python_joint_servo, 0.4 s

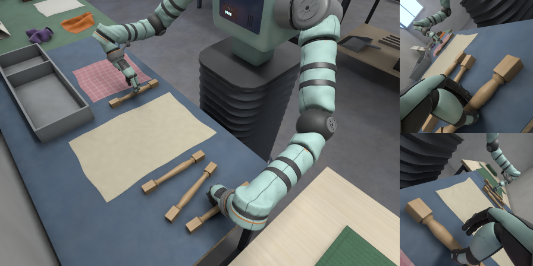R joints 23 35 -11 99 112 -114 -25, 416 -217 46, 0 0 -100, -2 100 0, 38, tips 12 14 105, 18 65 105, 4 65 106. L joints 36 42 -9 59 119 -119 -56, 485 360 17, 1 0 -100, 8 100 0, 17, tips 13 -24 105, 18 -53 106, 4 -53 105. Torso joints 307. Base. Camera 725 559 679, -42 -50 -75, -76 65 0
right.servo_j([0.408, 0.620, -0.188, 1.727, 1.961, -1.993, -0.433])
right.gripper.move(0.038)
right.move_thumb(0.012, 0.014, 0.105)
right.move_index(0.018, 0.065, 0.105)
right.move_middle(0.004, 0.065, 0.106)
left.servo_j([0.633, 0.730, -0.157, 1.027, 2.085, -2.069, -0.973])
left.gripper.move(0.017)
left.move_thumb(0.013, -0.024, 0.105)
left.move_index(0.018, -0.053, 0.106)
left.move_middle(0.004, -0.053, 0.105)
torso.move(0.307)
base.move(0.000, 0.000, 0.000)

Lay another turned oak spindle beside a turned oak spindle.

right.servo_j([0.402, 0.609, -0.184, 1.724, 1.948, -1.995, -0.441])
right.move_middle(0.003, 0.065, 0.105)
left.servo_j([0.633, 0.730, -0.157, 1.025, 2.085, -2.069, -0.974])
left.gripper.move(0.000)
left.move_thumb(0.015, -0.038, 0.100)
left.move_index(0.017, -0.043, 0.102)
left.move_middle(0.004, -0.048, 0.104)
